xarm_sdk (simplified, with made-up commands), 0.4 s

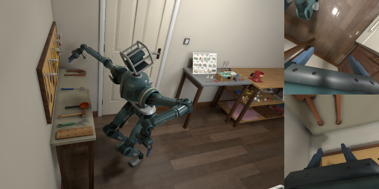R 282 -789 157, 66 -25 -71, 35 94 -1, 60. L 317 471 57, 0 0 -100, 0 100 0, 110. Base. Camera 908 945 961, -61 -58 -54, -75 64 15
right.set_servo_cartesian([281.8, -788.5, 157.2, -179.5, 44.6, 159.8])
right.set_gripper_position(464)
left.set_servo_cartesian([317.2, 471.3, 57.3, 180.0, 0.0, 180.0])
left.set_gripper_position(850)
base.move(0.0, 0.0, 0.0)

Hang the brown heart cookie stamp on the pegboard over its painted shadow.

right.set_servo_cartesian([248.0, -804.2, 96.0, -180.0, 20.9, 159.4])
left.set_servo_cartesian([317.3, 471.5, 57.7, 180.0, 0.0, 180.0])
